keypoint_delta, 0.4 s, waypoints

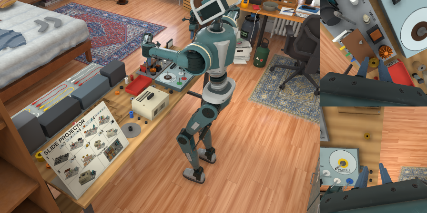R 258 1049 2049, 0 100 0, 28 0 96, 31. L -92 1100 1737, 1 100 0, 23 -1 -97, 27. Base. Camera 1201, -1 67 75, 100 1 0

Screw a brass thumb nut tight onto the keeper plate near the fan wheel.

R500500500 L500500500486501505513501498 B500500500
